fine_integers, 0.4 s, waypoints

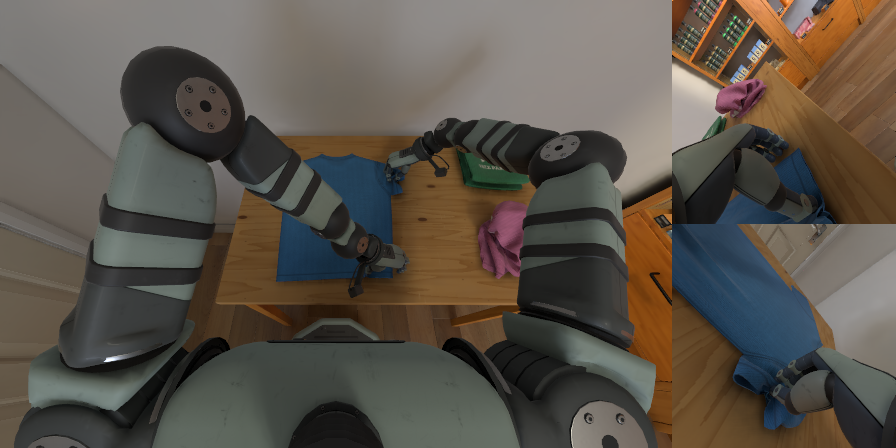R 600 -184 14, 1 1 -100, 17 99 1, 0, tips 15 38 102, 18 47 106, 5 44 104, -11 40 103. L 300 -126 13, 0 -1 -100, -11 99 -1, 64, tips 12 2 103, 18 -74 106, 3 -74 105, -11 -74 102. Base. Head 0 60. Camera 120 -2 563, 50 0 -87, 0 -100 0
60026,-18416,1367,2635,31238,128,0,1454,3771,10235,1841,4747,10572,452,4415,10438,-1079,4048,10264,29953,-12570,1277,-1752,31357,-207,6389,1224,220,10344,1761,-7422,10566,345,-7436,10519,-1089,-7403,10228,0,0,0,7,10494

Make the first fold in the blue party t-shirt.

59944,-18418,1103,2629,31273,91,0,1794,6759,8307,1629,2350,9371,448,3442,9965,-1077,3987,10260,29927,-13292,1324,-1747,31363,-222,5534,1320,-669,10465,1760,-7442,10578,351,-7446,10581,-1086,-7377,10184,-17,-20,0,8,10486
